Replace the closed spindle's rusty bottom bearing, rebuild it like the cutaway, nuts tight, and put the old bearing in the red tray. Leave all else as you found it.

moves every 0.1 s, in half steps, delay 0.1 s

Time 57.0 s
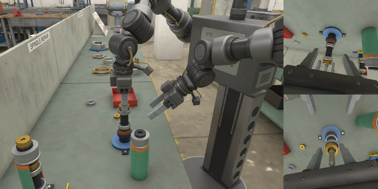C526 R485594416500600500501500400050e505501476 L508596413430571507490500401070e579520356

R500500502502618500500
R500498500500618500500
R502500500500618500500
R500500500500620500500
R500502500502618500500
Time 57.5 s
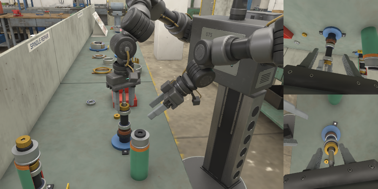C526 R485594416500600499416500446050e499509477 L508596413430571507490500401070e579520356

R500500500500618500500e493514497
R500500500500618500500e498502500
R500498502500618500500e500496500
R502500502500620500500e502498498
R502500500500618500500e500500500
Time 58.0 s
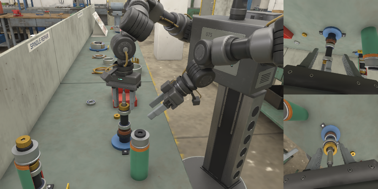C526 R485594416500600500410500544050e497512476 L508596413430571507490500401070e579520356

R500500500500618500500e500500500
R498500500500618500500e500500500
R500500500500618500500e502498500
R500500500500618500500e502500498
R500498500500618500500e500502498
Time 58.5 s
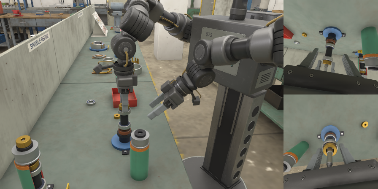C526 R485594416500600500491500600050e497512476 L508596413430571507490500401070e579520356

R500500500500618500500e500500500
R500500502500618500500e500500500
R500500502500618500500e500500500
R500498500500620498500e500502498
R500500500500618498500e502500498
